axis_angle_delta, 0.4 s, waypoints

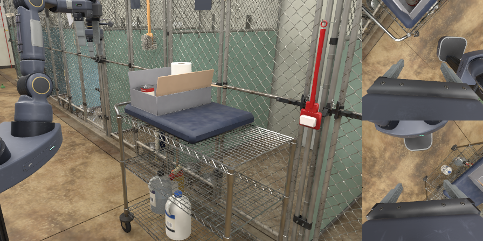R 373 51 1313, 0 0 -100, 0 100 0, 110. L 190 565 1220, 1 0 -100, -4 -100 0, 99. Camera 758 -886 1371, -9 94 -33, 100 9 0

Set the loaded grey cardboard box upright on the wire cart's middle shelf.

right position: 0.0 0.0 0.0; rotation: 0.79 -0.62 -0.02 0.1
left position: 7.4 -1.3 -3.6; rotation: -0.07 -0.12 -0.99 13.2; gripper: 7.8
